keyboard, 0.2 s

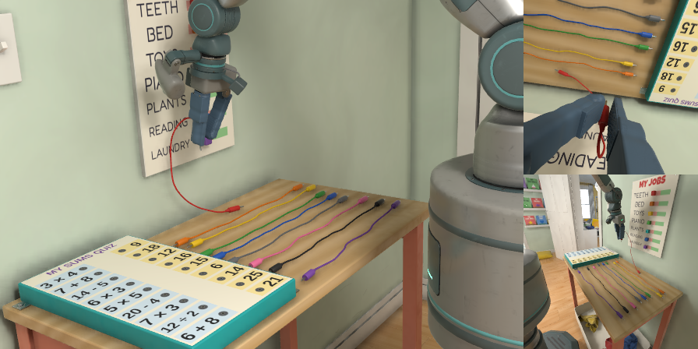R -141 317 1347, -20 97 14, -70 -4 -72, 10. Base. Camera 535, -2 29 96, 100 5 0

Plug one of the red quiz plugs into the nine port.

> a20 f15 s20 e5 x10
